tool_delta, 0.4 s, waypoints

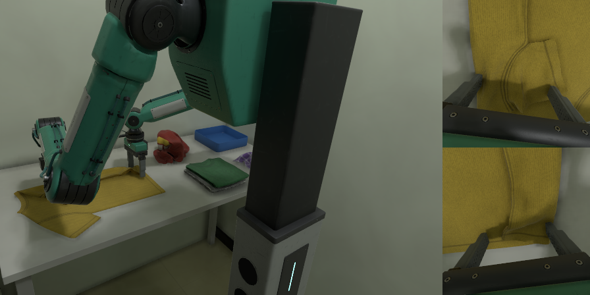R -286 580 1098, 4 100 -5, -62 6 78, 95. L -503 576 919, 3 100 -3, 61 -5 -79, 110. Base. Camera 603, 3 38 92, 100 -9 0

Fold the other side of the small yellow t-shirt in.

R499496492499501500497 L499504493501499500496 B500500500
